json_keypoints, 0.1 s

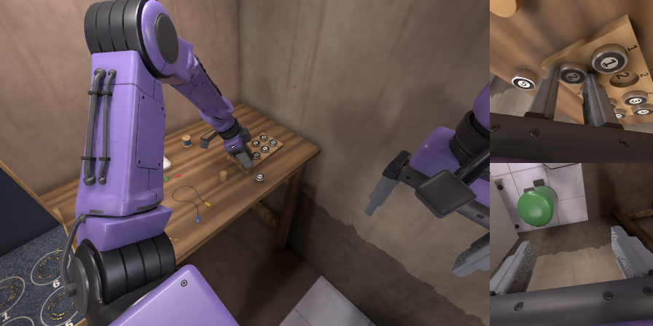R 358 26 1124, 0 0 -100, 0 100 0, 94. L 481 461 850, 31 -28 -91, 67 74 0, 32. Camera 105 60 1386, 47 52 -71, 74 -67 0
{"right": {"points": [357.8, 25.6, 1244.4, 357.5, -31.2, 1124.4, 357.6, 82.8, 1124.5]}, "left": {"points": [443.9, 494.6, 958.7, 498.9, 479.9, 849.9, 464.0, 441.3, 850.0]}}

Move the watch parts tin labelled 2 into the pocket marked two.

{"right": {"points": [357.7, 25.5, 1244.5, 357.4, -31.4, 1124.4, 357.5, 82.6, 1124.6]}, "left": {"points": [444.1, 494.7, 963.6, 498.0, 479.0, 854.7, 465.1, 442.5, 854.8]}}
